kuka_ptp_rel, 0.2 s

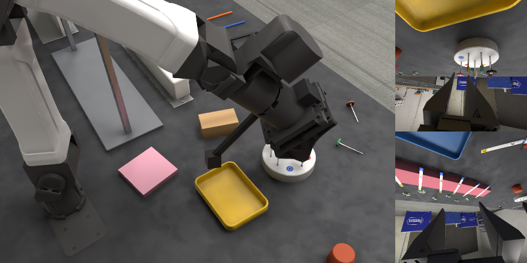R joints -20 -20 122 50 63 -45, 327 -342 132, 54 29 -79, -52 85 -4, 75. L joints 30 2 125 10 93 -3, 407 113 61, 62 -30 -73, 50 86 7, 28. Camera 72 -157 552, 34 60 -73, 83 -56 -8

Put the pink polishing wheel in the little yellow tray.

L: PTP_REL {A1 0.00, A2 1.61, A3 0.49, A4 -2.16, A5 0.00, A6 0.00}
